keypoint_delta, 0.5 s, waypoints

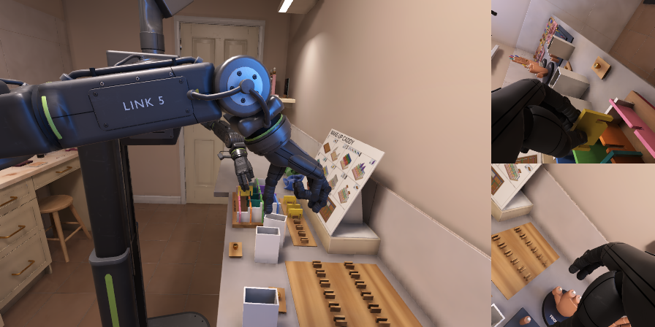R 82 175 341, 0 100 0, 97 0 22, 65, tips 13 1 105, 20 78 106, 5 78 105, -8 34 56, -18 33 50. L 17 362 837, 35 93 -6, -2 8 100, 0, tips 14 -34 104, 20 -45 105, 5 -45 105, -9 -36 47, -18 -35 43. Base. Camera 497, 1 30 95, 100 -4 0

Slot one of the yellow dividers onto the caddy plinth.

R501500500504501501495501499t500500500i500499500m500500500r500501499l501500500 L497507501500501500500501500t505470483i495518491m499514491r500500500l500500500 B501500500
